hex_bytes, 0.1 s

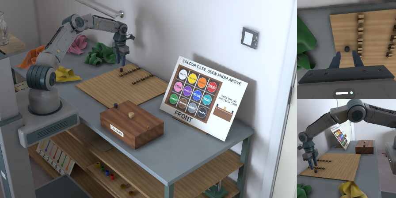R -164 1262 2449, 0 100 0, 67 0 -74, 36. Base. Camera 2108, 0 53 85, 100 0 0

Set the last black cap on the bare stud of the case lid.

805802848800800800AC3800800800
